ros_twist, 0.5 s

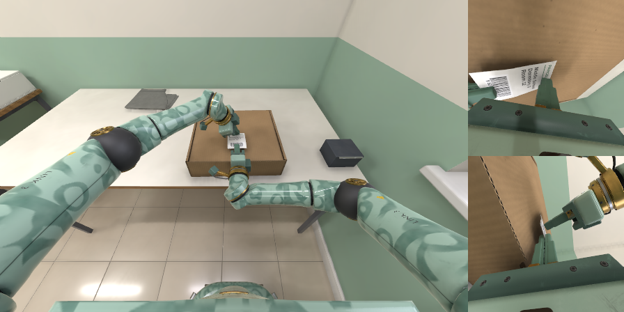R 588 -12 121, 100 2 -7, 7 2 100, 0. L 679 -12 125, 36 -40 -85, 93 2 38, 0. Base. Head 0 49. Camera 154 0 566, 66 0 -75, 0 -100 0

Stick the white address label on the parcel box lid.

right_twist: {linear: {x: -0.001, y: 0.000, z: -0.001}, angular: {x: 0.00, y: 0.00, z: 0.00}}
right_gripper: {position: 0.000}
left_twist: {linear: {x: -0.003, y: -0.001, z: -0.017}, angular: {x: 0.00, y: 0.00, z: 0.00}}
left_gripper: {position: 0.000}
cmd_vel: {linear: {x: 0.000, y: 0.000}, angular: {z: 0.000}}
head: {pan: 0.00, tilt: 0.00}
